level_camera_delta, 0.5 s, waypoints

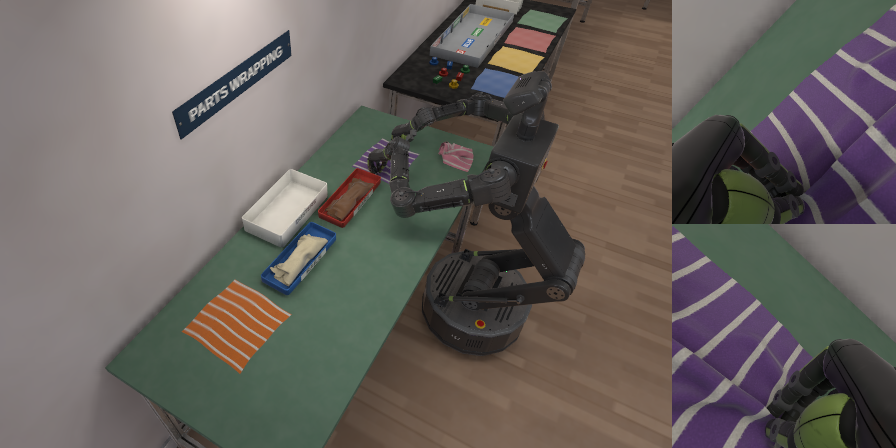R 271 1392 1795, -3 100 1, -88 -3 46, 0, tips 15 39 125, 21 52 126, 4 51 125, -13 47 122, -27 49 109. L 169 1391 1640, -2 100 3, 74 3 -67, 0, tips 15 -38 125, 22 -49 125, 4 -49 125, -13 -46 122, -28 -49 110. Base. Camera 1407, -1 73 69, 100 1 0

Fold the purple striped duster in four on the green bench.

R500488502500500500500t502521492i499490496m500495497r500500500l500500500 L499489500500500500500t502478492i498509496m500505498r500499500l500499500 B500500500
